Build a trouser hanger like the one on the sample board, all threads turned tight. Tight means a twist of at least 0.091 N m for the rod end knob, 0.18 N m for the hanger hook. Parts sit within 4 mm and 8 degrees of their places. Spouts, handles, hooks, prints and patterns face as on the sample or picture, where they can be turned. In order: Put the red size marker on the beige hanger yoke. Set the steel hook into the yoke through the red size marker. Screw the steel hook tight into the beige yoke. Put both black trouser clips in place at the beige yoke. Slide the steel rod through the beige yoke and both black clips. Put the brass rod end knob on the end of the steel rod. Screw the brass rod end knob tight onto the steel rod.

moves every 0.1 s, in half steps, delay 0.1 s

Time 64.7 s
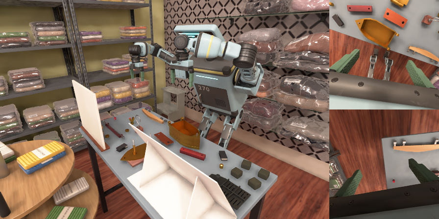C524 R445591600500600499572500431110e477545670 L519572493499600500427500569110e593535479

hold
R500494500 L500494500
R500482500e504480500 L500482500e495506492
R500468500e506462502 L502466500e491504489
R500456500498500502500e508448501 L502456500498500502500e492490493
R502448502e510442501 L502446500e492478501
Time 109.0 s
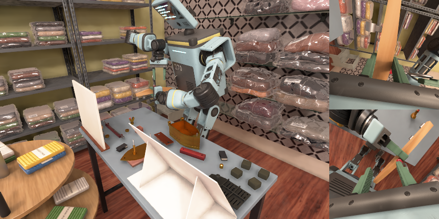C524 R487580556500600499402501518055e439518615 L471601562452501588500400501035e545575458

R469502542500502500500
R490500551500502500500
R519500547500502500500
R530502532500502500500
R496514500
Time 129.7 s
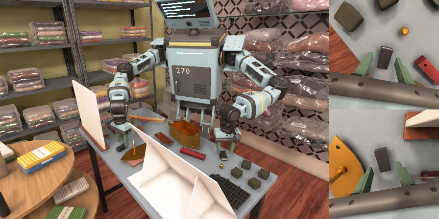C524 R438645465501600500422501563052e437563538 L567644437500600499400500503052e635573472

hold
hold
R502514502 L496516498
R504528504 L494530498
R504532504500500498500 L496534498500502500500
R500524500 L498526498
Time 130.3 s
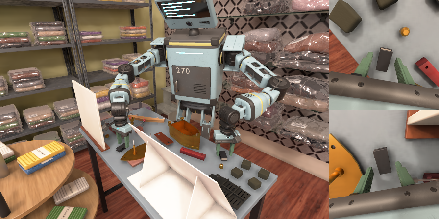C524 R439648466501600500422501563052e438566537 L567648437500600500400500503052e634575472

R500514500 L500514500
hold
hold
R500502500498500500460 L498500500500500500460
R500502500498500500460 L500500500500500500460
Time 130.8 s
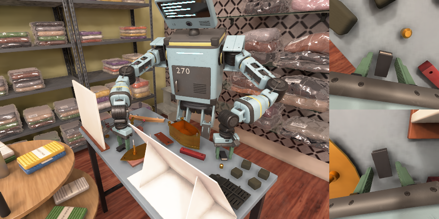C524 R439652466501600499422502563052e439568537 L567651437500600499400500503052e633576472

R500502500500500500460 L500500500500500500460
R504502498500500500465 L500500500500500500464
hold
hold
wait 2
R504484504500496500500 L500482498500494500500
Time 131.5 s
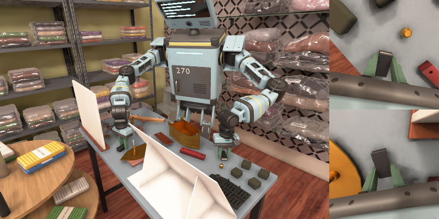C524 R439652465501600499422502563028e439567537 L567651437500600499400500503029e633576472

R511466511500488500500 L500464498500488500500
R521462518500480500500 L500456498500480500500
R530472526502472500500 L500462500500472500500
R536478531500466500500 L500468500500468500500
R538480533500464500500 L500470500500466500500
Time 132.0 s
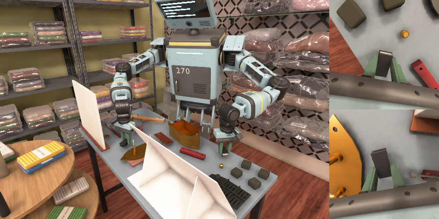C524 R444645469501600499414501550028e433563541 L567643437500600499401500488029e635573471

R540480533500464500500 L500470500502464500500
R540480533502464498500 L500470500502464500500
R540482533502464498500 L500470500500464500500
R540482531500462500500e485480509 L500470500500464500500
R540480533500462500500e487478507 L500470500500464500500
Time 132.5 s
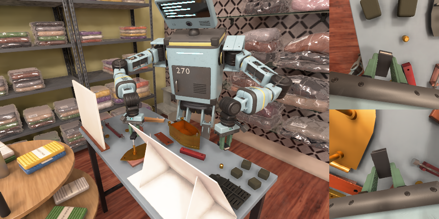C524 R454639479501600499402502518028e427558546 L567635437500600499410499456029e636571471

R540480533500464500500 L500472500500464500500
R540480531500464500500 L500470500500464500500
R540482533502464500500 L500474504500464500500
R538482533500464500500 L495480510500464500500
R538482531500464500500 L493486518500464500500
